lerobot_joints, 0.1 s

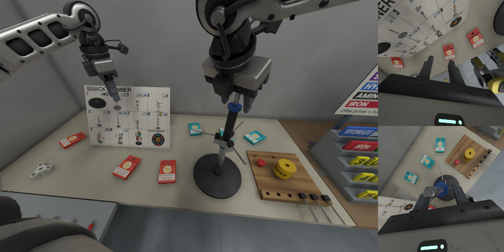R joints 134 3 -106 95 -75 86 111, 425 14 347, 45 -21 -87, -44 -90 -1, 51. L joints 112 71 -93 91 -82 108 -9, 419 421 301, 0 0 -100, -49 -87 0, 37. Torso joints 444. Base. Head 20 40. Camera 120 29 506, 72 26 -64, 34 -94 0
{"right_j1.pos": 133.8, "right_j2.pos": 3.0, "right_j3.pos": -106.2, "right_j4.pos": 95.1, "right_j5.pos": -75.0, "right_j6.pos": 86.2, "right_j7.pos": 110.6, "right_grip.pos": 47, "left_j1.pos": 112.1, "left_j2.pos": 71.4, "left_j3.pos": -93.0, "left_j4.pos": 90.8, "left_j5.pos": -82.4, "left_j6.pos": 107.9, "left_j7.pos": -8.8, "left_grip.pos": 34, "t1.pos": 443.7, "forward.pos": 0.0, "left.pos": 0.0, "turn_left.pos": 0.0, "pan.pos": 19.9, "tilt.pos": 40.1}

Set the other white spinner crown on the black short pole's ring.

{"right_j1.pos": 135.2, "right_j2.pos": 3.2, "right_j3.pos": -104.6, "right_j4.pos": 95.6, "right_j5.pos": -73.4, "right_j6.pos": 87.7, "right_j7.pos": 110.7, "right_grip.pos": 47, "left_j1.pos": 110.7, "left_j2.pos": 76.9, "left_j3.pos": -93.2, "left_j4.pos": 94.0, "left_j5.pos": -84.0, "left_j6.pos": 105.8, "left_j7.pos": -0.4, "left_grip.pos": 35, "t1.pos": 443.6, "forward.pos": 0.1, "left.pos": 0.0, "turn_left.pos": 0.0, "pan.pos": 19.9, "tilt.pos": 40.1}
